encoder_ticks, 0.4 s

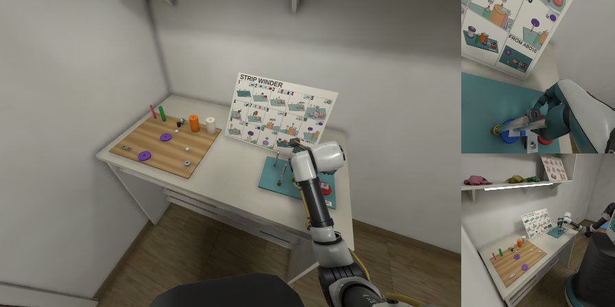R joints 16 18 110 -10 -99 48, 463 -392 50, 0 0 -100, 62 -78 0, 10, tips 14 29 124, 16 64 125, 7 45 62, -10 43 56, -22 42 51. Torso joints 317. Base. Head -8 43. Camera 100 -16 598, 68 -10 -72, -14 -99 1
2230,2257,3295,1932,927,2590,10,14,29,124,16,64,125,7,45,62,-10,43,56,-22,42,51,317,0,0,2048,1956,2538

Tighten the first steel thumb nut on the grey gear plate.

2186,2342,3343,2084,988,2507,14,14,26,124,16,67,125,7,44,63,-10,42,56,-21,41,51,317,0,0,2048,1956,2538
